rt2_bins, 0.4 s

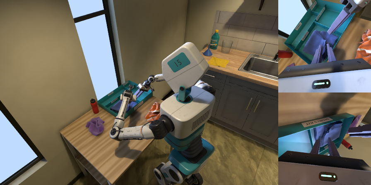R 635 2 94, 31 61 -73, -8 78 62, 29. L 584 101 141, 53 -29 -80, -63 -77 -14, 20. Base. Camera -414 675 1132, 64 -45 -62, -62 -78 -7

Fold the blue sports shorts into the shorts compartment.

0 127 159 128 128 129 141 197 122 157 128 129 129 141 215 128 128 116
